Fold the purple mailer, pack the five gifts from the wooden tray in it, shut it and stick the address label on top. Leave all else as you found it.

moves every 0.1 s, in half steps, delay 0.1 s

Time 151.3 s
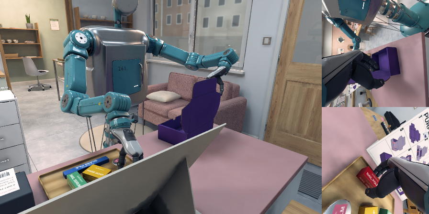C518 R475599382480597483566501425051t515514624i521580626m504580625e412564452 L568562499509582443599496511036t515479624i521427625m504427625e551532584

hold
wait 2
Rt500502500i500497500m500497500
Rt500504500i500495500m500495500
Ri500495500
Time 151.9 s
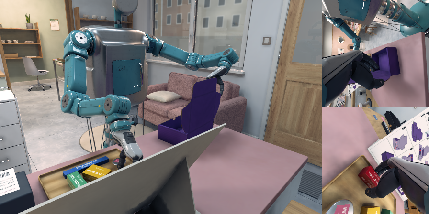C518 R475599382480597483566500425049t515515624i521578626m505579625e412564452 L568562499509582443599496511036t515479624i521427625m504427625e551532584

Rt500504500i500495500m500495500
Rt500503500i500494500m500495500
Rt500503500i500494500m500495500
Rt500503500i500494500m500495500
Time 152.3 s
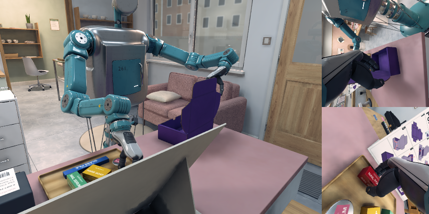C518 R475599382480597483566500425036t516520624i521570626m505572625e412564452 L568562499509582443599496511036t515479624i521427625m504427625e551532584

Rt500503500i500494500m500495500
Rt500504500i500494500m500495500
Rt500499500i500499499m500495500
Rt500504500i500496499m500499500
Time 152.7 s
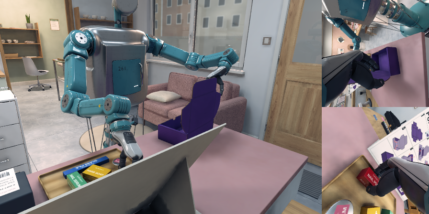C518 R475599382480597483566500425031t515521624i521566626m505567626e412564452 L568562499509582443599496511036t515479624i521427625m504427625e551532584

Rt501513498i499491498m500498499
Rt501521495i499487496m500496497
Rt501522494i499486495m500494497
Rt502522494i500484495m500493497
hold
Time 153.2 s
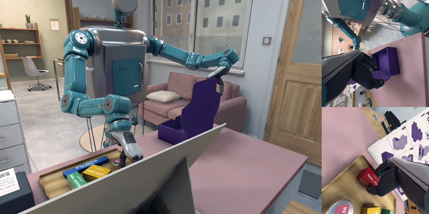C518 R475599382480597483566500425029t515522624i521565625m505567625e412564452 L568562499509582443599496511036t515479624i521427625m504427625e551532584

Rm500493498
hold
hold
R500472500
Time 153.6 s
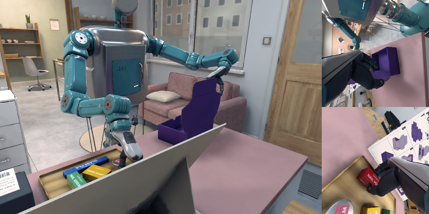C518 R475599382480597483566500425029t515522624i522565626m504567625e412564452 L568562499509582443599496511036t515479624i521427625m504427625e551532584

R502440501500498500500
R502414501501486498500
R503406508501472498500
R516422536500458500500
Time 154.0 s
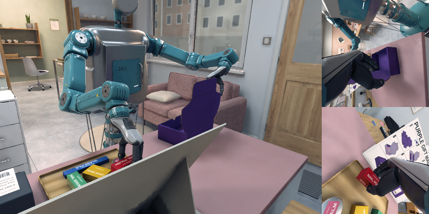C518 R476583383483597481574500432029t515522624i522565626m504567625e411560448 L568562499509582443599496511036t515479624i521427625m504427625e551532584

R533450569500448500500
R546476591500444500500
R551490600500442500500
R552498602502442501500
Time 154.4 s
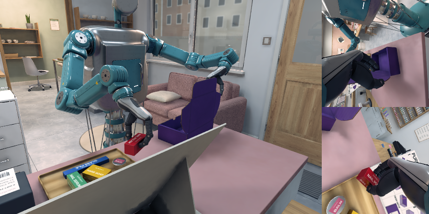C518 R483576397490596476592499462029t515522624i522565626m504567625e409560448 L568562499509582443599496511036t515479624i521427625m504427625e551532584

R552500602502444501500
R553500605502444501500
R554498603502442501500
R555498601503442499500
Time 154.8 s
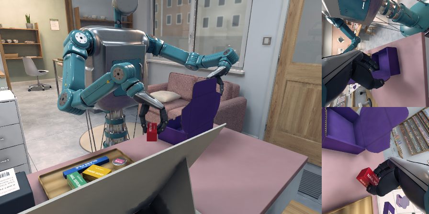C518 R496575422502596474600500509029t515522624i522565626m504567625e412562450 L568562499509582443599496511036t515479624i521427625m504427625e551532584

R557500600501444498500
R561500597500444500500e550498515
R567500591502444501500
R571504586502444501500t503522494i498485495
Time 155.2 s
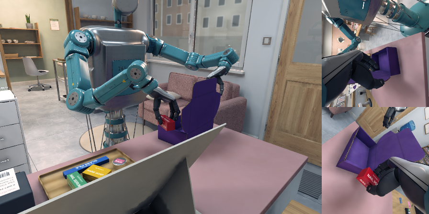C518 R508575441511596476590500544029t515522624i522565626m504567625e419562452 L568562499509582443599496511036t515479624i521427625m504427625e551532584

R572508580501446498500
R563524564501456498500
R547544544500468500500e533486504
R526564521500482500500e507498503
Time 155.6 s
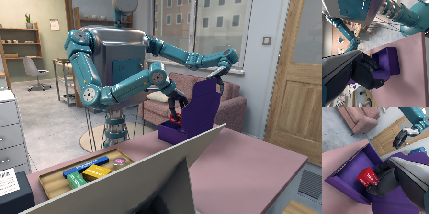C518 R522579456519597482568500573028t516522624i521565626m504566625e433558455 L568562499509582443599496511036t515479624i521427625m504427625e551532584

R510574502
R501566498
R501554498
R501542498
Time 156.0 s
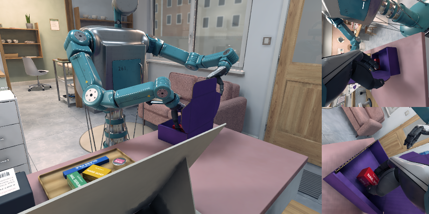C518 R524593458520597483564500577028t516522624i521565626m504566625e434559457 L568562499509582443599496511036t515479624i521427625m504427625e551532584

R500534500
R500518500
R498506499
hold
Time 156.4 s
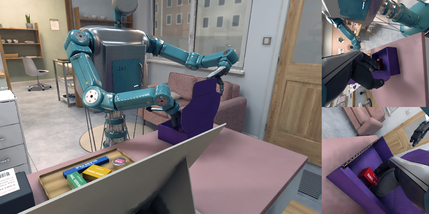C518 R524599458520597483564500576028t516522624i521565626m504566625e433560458 L568562499509582443599496511036t515479624i521427625m504427625e551532584

hold
R500500500t501517496i500488497m500495499
Rt500506499i500496499m500498499
Rt500499500i500501500m500501500
Rt500499500
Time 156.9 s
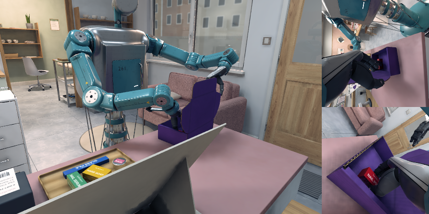C518 R524599458520597483565500576031t516521624i521566626m504567625e433561458 L568562499509582443599496511036t515479624i521427625m504427625e551532584

Rt500499500i500502500m500502500
Rt500498500i500502500m500502500
Rt500495500i500507500m500507500
Rt500492500i500511500m500510500
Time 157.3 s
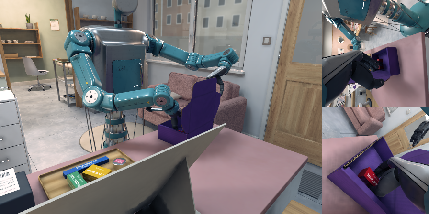C518 R524599458520597483565500576035t516519624i521569626m504569625e433561458 L568562499509582443599496511036t515479624i521427625m504427625e551532584

Rt500495500
Rt500499500
hold
hold
R500496500
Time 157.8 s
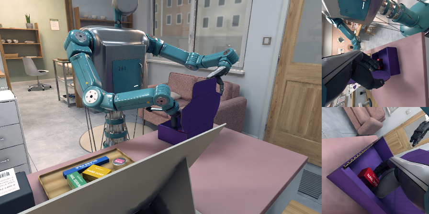C518 R524599458520597483565500576050t516514624i521579626m504579625e433561458 L568562499509582443599496511036t515479624i521427625m504427625e551532584

R500474500
R500448500
R495426502
R487416501
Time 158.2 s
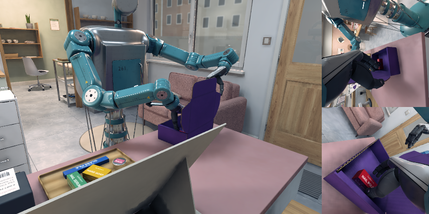C518 R524592458520597483565500576049t516515624i521579626m504579625e433559457 L568562499509582443599496511036t515479624i521427625m504427625e551532584

R461424480501502498500
R435442453499502497500
R419466432497502497500
R414484419495504496500
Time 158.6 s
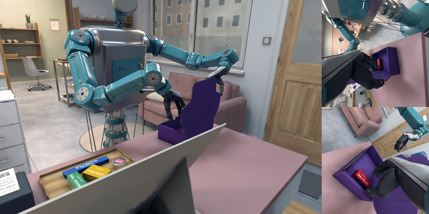C518 R512576449522596481566500575049t516515624i521579626m504579625e424557449 L568562499509582443599496511036t515479624i521427625m504427625e551532584

R414494412495504496500
R415498410495504496500
R418502409497504497500
R418504409497504497500e432490486
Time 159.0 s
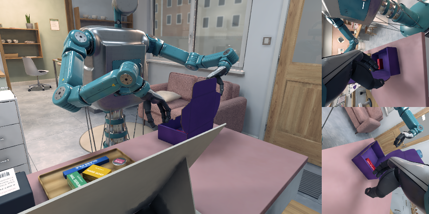C518 R494576430525594478568500573049t516515624i521579626m504579625e406555443 L568562499509582443599496511036t515479624i521427625m504427625e551532584

R418504409495504496500
R418504409495504496500
R418504407495504496500
R418504407495504496500
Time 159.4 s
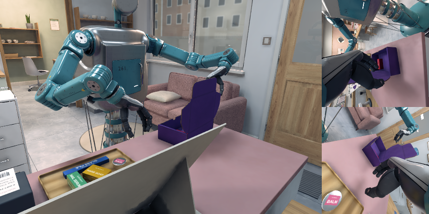C518 R476576410527593474570499571049t516515624i521579626m504579625e393552440 L568562499509582443599496511036t515479624i521427625m504427625e551532584

R418502409493504497500
R418502409494504498500
R418502409495504496500
R419504410495504496500
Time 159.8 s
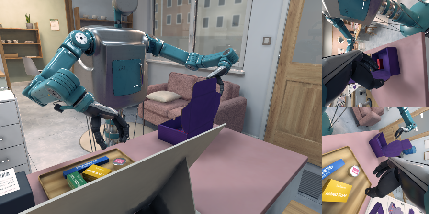C518 R461577392529591470572500570049t516515624i521579626m504579625e387548439 L568562499509582443599496511036t515479624i521427625m504427625e551532584

R421506411495504496500
R427510417493504495500
R447528443493504497500
R474542473494504498500
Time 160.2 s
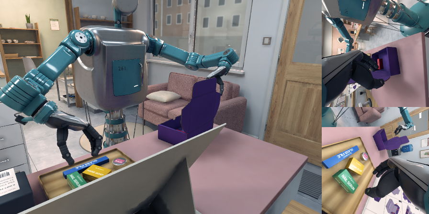C518 R444579374533588466573499568049t516515624i521579626m504579625e385542435 L568562499509582443599496511036t515479624i521427625m504427625e551532584

R493532491
hold
R500502500
hold
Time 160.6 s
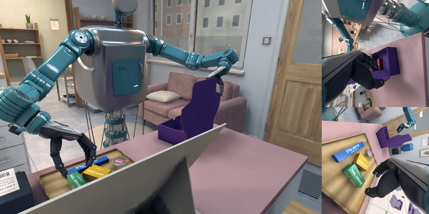C518 R443584372533588464574499567049t516515624i521579626m504579625e386542435 L568562499509582443599496511036t515479624i521427625m504427625e551532584

hold
hold
R498524499
R497548497
R499556497
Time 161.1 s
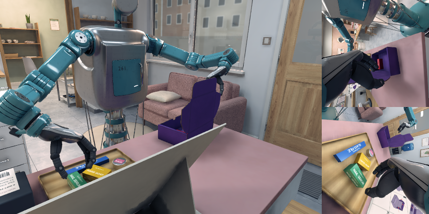C518 R442589372532588464574500567049t516515624i521579626m504579625e387543436 L568562499509582443599496511036t515479624i521427625m504427625e551532584

R501550498
R501546498
R500542500
R500526500
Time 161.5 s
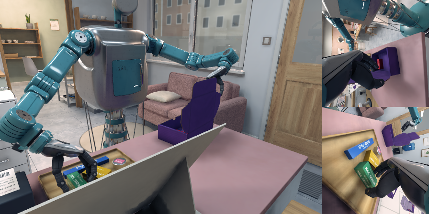C518 R442599371533588465574499567049t516515624i521579626m504579625e392545436 L568562499509582443599496511036t515479624i521427625m504427625e551532584

R500510500
hold
hold
Rt500504500i500497500m500497500
Rt500506500i500494500m500495500
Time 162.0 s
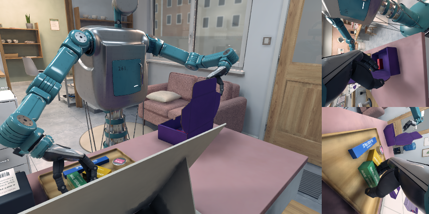C518 R442600371533588464574500567048t516515624i521579626m504578625e392545436 L568562499509582443599496511036t515479624i521427625m504427625e551532584

Ri500494500m500495500
Rt499505500i500493499m500495500
Rt499504500i500493500m500495500
Rt500504500i500494500m500495500
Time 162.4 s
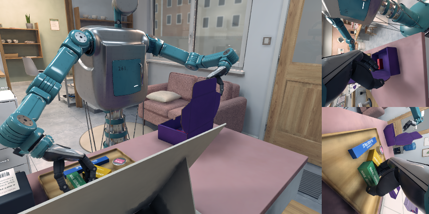C518 R442600371532588464574500567034t515522625i521570625m504572625e392545436 L568562499509582443599496511036t515479624i521427625m504427625e551532584

Rt500504500i500495500m500495500
Rt500505500i500498500m500495500
Rt500499500m500495500
Rt500504499i500495499m500499500
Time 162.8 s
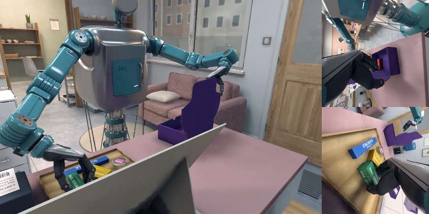C518 R442600371533588464574500567029t515523625i521568626m504567626e392545436 L568562499509582443599496511036t515479624i521427625m504427625e551532584

R500500500t501513497i500490497m500497498
Rt502522494i499487496m500495497
Rt502523494i499486496
Rm500494498
Rt502522494i500486496
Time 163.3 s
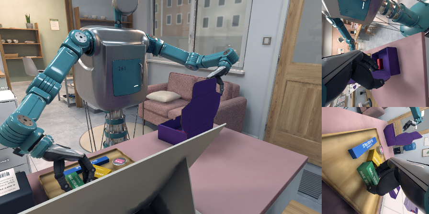C518 R442600371532588464574500567027t515525624i521566626m504566625e392545436 L568562499509582443599496511036t515479624i521427625m504427625e551532584

hold
hold
R500468500498500499500
R500434500
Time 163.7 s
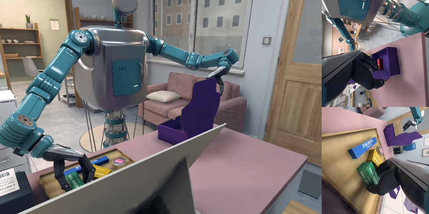C518 R442600371533588464574500567027t515525624i522566626m504567625e392545436 L568562499509582443599496511036t515479624i521427625m504427625e551532584

R501408503
R509398510500498500500
R537424536
R569460566500496500500
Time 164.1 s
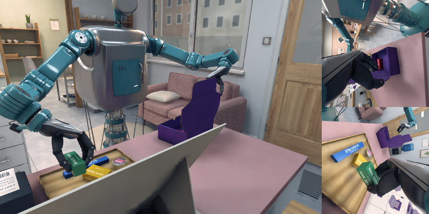C518 R445579375532587463574501568027t515525624i522566626m504567625e385543436 L568562499509582443599496511036t515479624i521427625m504427625e551532584

R585486583 L500500500
R588494588502496501500
R590500589503496499500
R590500587501496498500
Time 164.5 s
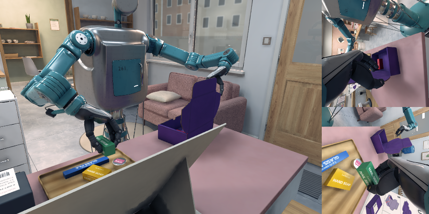C518 R464577393533588464572501569027t515525624i522566626m504567625e386550440 L568562499509582443599496511036t515479624i521427625m504427625e551532584

R590500587501496498500
R590498587501496498500
R590498589500496500500
R590498589500496500500
